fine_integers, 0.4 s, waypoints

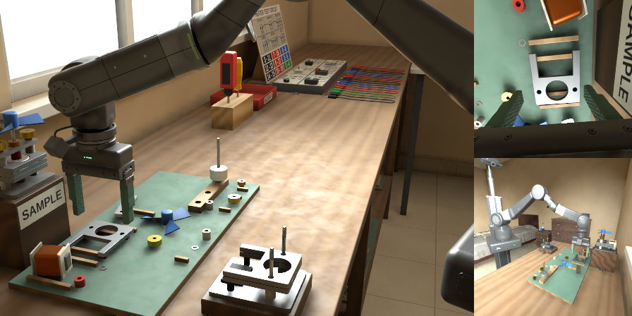R 672 348 72, -1 0 -100, 94 34 -1, 88. Base. Camera -18 809 466, 61 -72 -35, -76 -65 0
67176,34792,7155,-18044,-25648,59,8849,0,0,0

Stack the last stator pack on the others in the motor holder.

67755,34908,6445,-18072,-25679,-50,8849,10,20,1
